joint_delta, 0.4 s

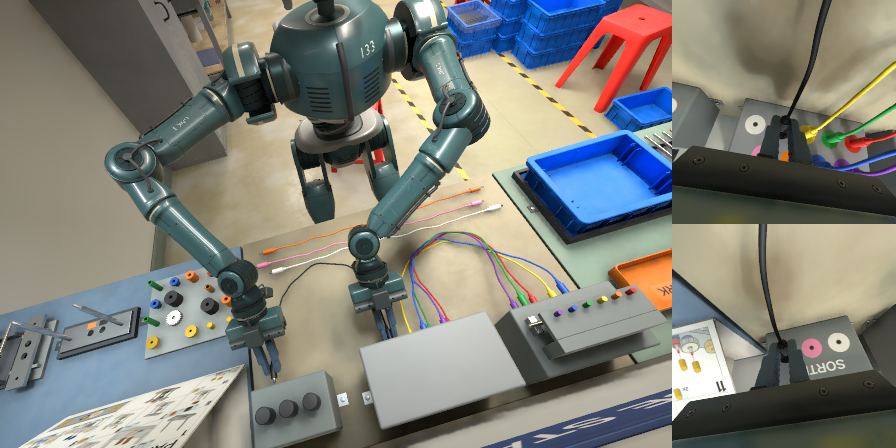R joints 96 53 -124 91 -135 32 -109, 618 -330 854, 69 0 -72, 1 100 1, 12. L joints 91 -8 -122 64 -125 56 -84, 619 -69 854, 70 1 -72, 0 100 1, 12. Torso joints 367. Base. Camera 781 -130 1538, -57 3 -82, 25 96 -14

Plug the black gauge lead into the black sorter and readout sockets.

R500489497476520488484488 L495502502476507481477488 B500500500
